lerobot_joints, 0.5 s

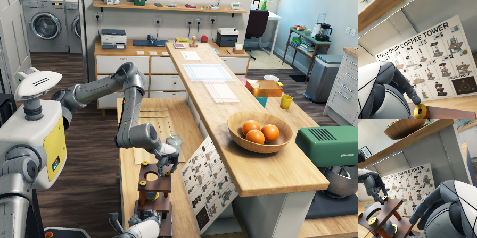R joints 20 69 3 88 -53 77 -169, 524 -360 1090, -29 82 -50, 94 33 0, 19, tips 16 33 134, 25 69 135, 6 68 135, -11 69 131. L joints 123 20 -94 93 96 -94 133, 600 -116 1078, 0 0 -100, -76 -65 0, 17, tips 15 -27 133, 17 -74 135, 7 -47 80, -11 -43 71. Torso joints 640. Base. Camera 591 -1080 1888, 3 86 -50, 100 1 8
{"right_j1.pos": 20.2, "right_j2.pos": 69.1, "right_j3.pos": 3.0, "right_j4.pos": 88.2, "right_j5.pos": -52.7, "right_j6.pos": 77.5, "right_j7.pos": -168.7, "right_grip.pos": 18, "right_thumb_x.pos": 15.7, "right_thumb_y.pos": 33.1, "right_thumb_z.pos": 134.1, "right_index_x.pos": 24.8, "right_index_y.pos": 68.6, "right_index_z.pos": 135.5, "right_middle_x.pos": 6.5, "right_middle_y.pos": 68.2, "right_middle_z.pos": 134.9, "right_ring_x.pos": -11.3, "right_ring_y.pos": 69.3, "right_ring_z.pos": 131.4, "left_j1.pos": 123.3, "left_j2.pos": 19.6, "left_j3.pos": -93.7, "left_j4.pos": 93.1, "left_j5.pos": 95.6, "left_j6.pos": -94.1, "left_j7.pos": 132.9, "left_grip.pos": 17, "left_thumb_x.pos": 14.8, "left_thumb_y.pos": -27.1, "left_thumb_z.pos": 133.5, "left_index_x.pos": 16.7, "left_index_y.pos": -74.2, "left_index_z.pos": 135.1, "left_middle_x.pos": 7.2, "left_middle_y.pos": -47.2, "left_middle_z.pos": 80.2, "left_ring_x.pos": -10.9, "left_ring_y.pos": -43.5, "left_ring_z.pos": 71.1, "t1.pos": 640.1, "forward.pos": 0.0, "left.pos": 0.0, "turn_left.pos": 0.0}

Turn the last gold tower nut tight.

{"right_j1.pos": 20.2, "right_j2.pos": 69.1, "right_j3.pos": 3.0, "right_j4.pos": 88.2, "right_j5.pos": -52.7, "right_j6.pos": 77.5, "right_j7.pos": -168.7, "right_grip.pos": 19, "right_thumb_x.pos": 16.0, "right_thumb_y.pos": 32.8, "right_thumb_z.pos": 134.2, "right_index_x.pos": 24.6, "right_index_y.pos": 68.5, "right_index_z.pos": 135.7, "right_middle_x.pos": 6.5, "right_middle_y.pos": 68.4, "right_middle_z.pos": 135.0, "right_ring_x.pos": -11.3, "right_ring_y.pos": 69.4, "right_ring_z.pos": 131.4, "left_j1.pos": 123.2, "left_j2.pos": 19.7, "left_j3.pos": -93.7, "left_j4.pos": 93.3, "left_j5.pos": 95.3, "left_j6.pos": -93.9, "left_j7.pos": 132.5, "left_grip.pos": 0, "left_thumb_x.pos": 16.1, "left_thumb_y.pos": -35.0, "left_thumb_z.pos": 134.5, "left_index_x.pos": 16.8, "left_index_y.pos": -67.1, "left_index_z.pos": 135.2, "left_middle_x.pos": 7.1, "left_middle_y.pos": -47.3, "left_middle_z.pos": 80.4, "left_ring_x.pos": -10.9, "left_ring_y.pos": -43.6, "left_ring_z.pos": 70.4, "t1.pos": 640.1, "forward.pos": 0.0, "left.pos": -0.1, "turn_left.pos": 0.0}
